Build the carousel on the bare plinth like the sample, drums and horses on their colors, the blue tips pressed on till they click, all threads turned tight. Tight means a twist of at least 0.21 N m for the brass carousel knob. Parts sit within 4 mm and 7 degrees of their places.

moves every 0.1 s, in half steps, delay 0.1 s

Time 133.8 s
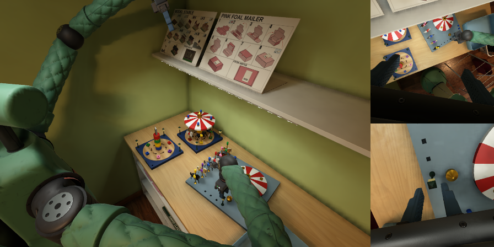C535 R541715393500600500571500571032e541619273 L484536478533594488506485401110e352541498

R498536499
R498538499
R497528500
R496516499
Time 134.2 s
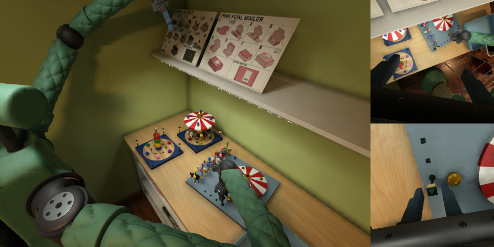C535 R541724393500600500570500571032e542622275 L484536478533594488506485401110e352541498

hold
hold
R497494500501500498468
hold
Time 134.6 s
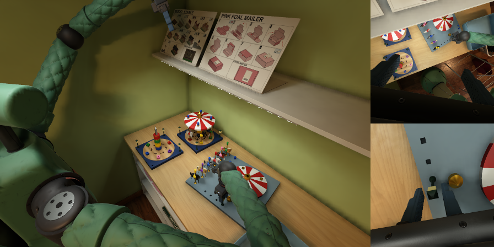C535 R541724393500600500570500571032e542622275 L484536478533594488506485401110e352541498

hold
hold
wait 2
R497494500
R497480500
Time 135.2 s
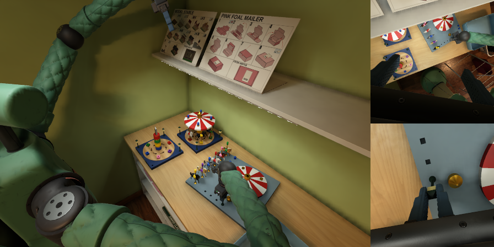C535 R541724393500600500570500571016e542622275 L484536478533594488506485401110e352541498

R489464501
R459460511e505486519
R425464524500502500500
R404478534500504500500
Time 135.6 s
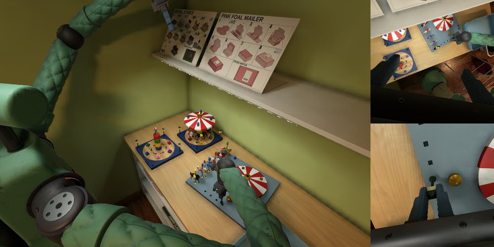C535 R535718395500600501570499571016e542620277 L484536478533594488506485401110e352542498

R396488538499504502500
R393494538499504502500e519492579
R395494539500504500500e518492583
R398494542500504500500e517498588
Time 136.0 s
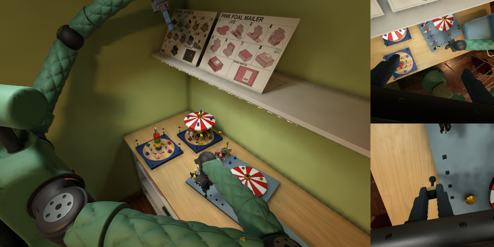C535 R516716402500600500572500569016e545619287 L484536478533594488506485401110e353542498

R398494542e514500598
R397492546500504500500e512496607
R401492551e509500611
R401494557502504501500e502504619
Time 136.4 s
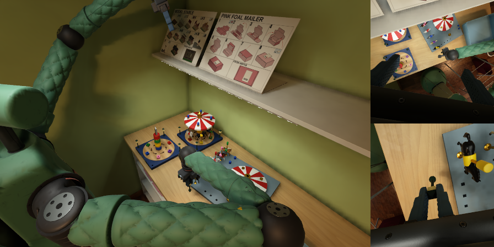C535 R492715413501600500574500567016e548617313 L484536478533594488506485401110e353542498

R406494558502504501500e497500620
R408492562500504500500e491502628
R409492566500504500500e485504628
R413494571502504501500e478506628
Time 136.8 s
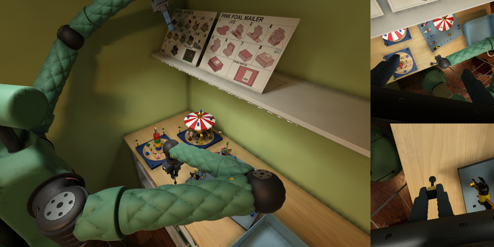C535 R474714424500600500576500565016e548617332 L484536478533594488506485401110e353542498

R415494575502504501500
R421492578500504500500
R427494580500504500500
R427492582e459508610
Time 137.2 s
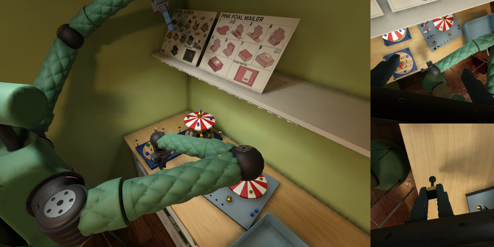C535 R454713443500600500578500562016e540618365 L484536478533594488506485401110e353541498

R428494581503504500500e454506606 Le518514499
R429498579e449514600
R434508573500504500500e452524590 Le518512499
R460520547e467530558
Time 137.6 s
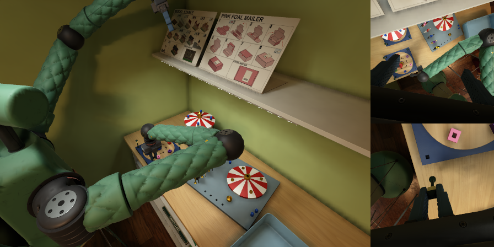C535 R441713459500600500580500560016e532619382 L483536479533594488506485401110e353542497

R485530516e487528523 Le513504506
R497524498
hold
hold
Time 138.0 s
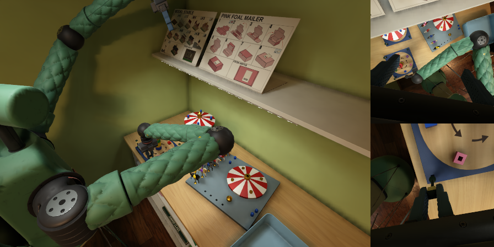C535 R435718466500600500580500559016e527622390 L483535479533593488506485401110e353541497

hold
hold
hold
R501498498
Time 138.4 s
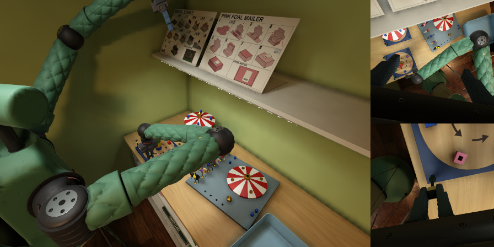C535 R435718465500600500580500560016e527623390 L483536479533594488506485401110e353541498

R502500497
hold
hold
R500496497
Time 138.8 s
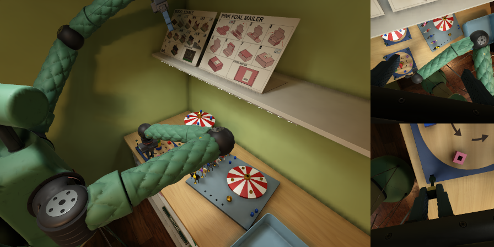C535 R436719465500600500580500560016e528623390 L483536479533594488506485401110e353541498

hold
R498498499
R497500498
R497504498
R497506498
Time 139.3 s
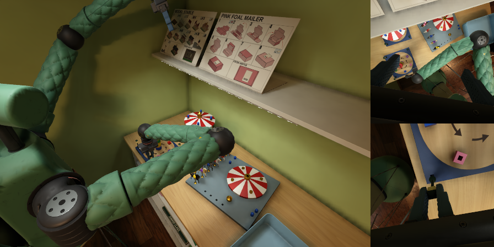C535 R436719465500600500580500560016e527623390 L483536479533594488506485401110e353541498

R500506497
R500508497
R500508497
R500508497
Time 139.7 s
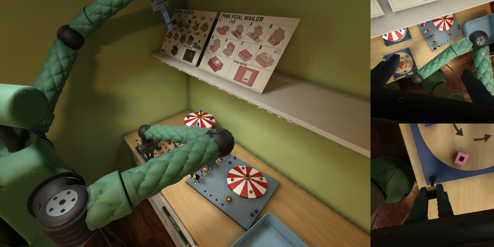C535 R435721465500600500580500560016e527625390 L483536479533594488506485401110e353541498

R500508497
R498508499
R498504499
R500500497
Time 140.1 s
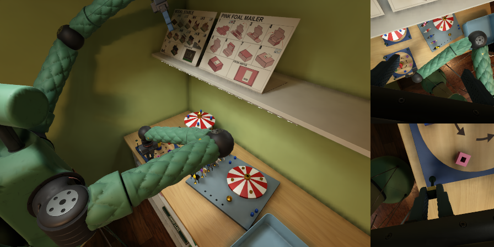C535 R435723465500600500580500560016e527626391 L483536479533594488506485401110e353541498

hold
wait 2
R500500497500500500516
hold
hold
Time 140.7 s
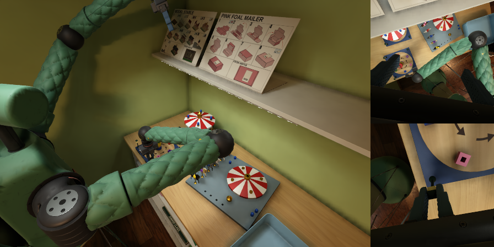C535 R435723465500600500580500560019e527626390 L483536479533594488506485401110e353541498

hold
R498496499
hold
R498484499
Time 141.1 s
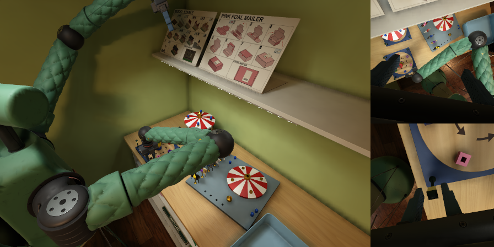C535 R435723465500600500580500560032e527626390 L483536479533594488506485401110e353541498

R500466497
R508440499500506500500
R524418501500518500500e515456474
R551420507500526500500
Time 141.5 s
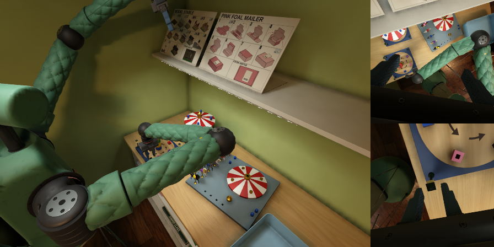C535 R438712465500600500584500555032e529619387 L483536479533594488506485401110e353541498

R579446509500530500500
R601472514500534500500
R610486516500534500500
R607494516500534500500e523504452
